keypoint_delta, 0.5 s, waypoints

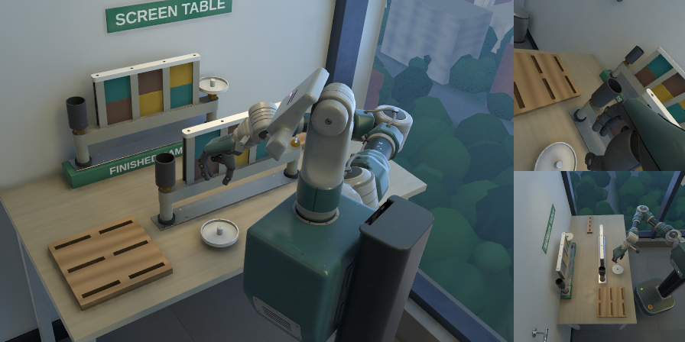R -37 861 1163, -2 100 1, -91 -3 42, 32, tips 15 23 125, 24 70 125, 6 71 125, -10 40 66, -22 39 59. Base. Camera 1073, 4 58 81, 100 -7 0

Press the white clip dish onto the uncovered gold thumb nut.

R514611494494500505505501494t500502499i500499499m500498500r500501499l501500500 B500500500
